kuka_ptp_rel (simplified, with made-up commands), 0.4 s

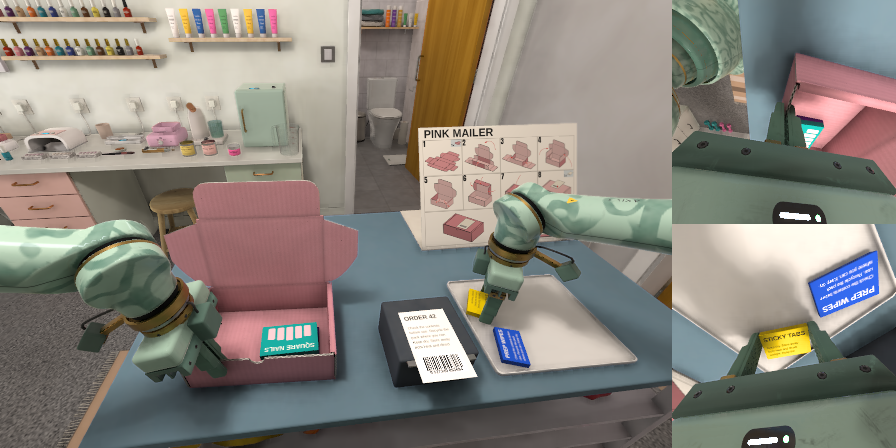R joints 111 44 -118 85 -105 84 128, 543 -295 869, 0 -1 -100, -91 42 0, 64. L joints 125 51 -125 126 -98 63 143, 395 172 907, 2 -27 -96, 100 6 0, 2. Torso joints 252. Base. Head 0 35. Camera 164 0 1311, 83 0 -56, 0 -100 0

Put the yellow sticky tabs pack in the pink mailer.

R: PTP_REL {A1 8.94, A2 -0.83, A3 1.56, A4 4.74, A5 1.11, A6 9.35, A7 -4.27}
R: GRIP(62.0)
L: PTP_REL {A1 -0.02, A2 0.00, A3 -0.01, A4 -0.04, A5 0.03, A6 -0.01, A7 -0.05}
L: GRIP(0.4)
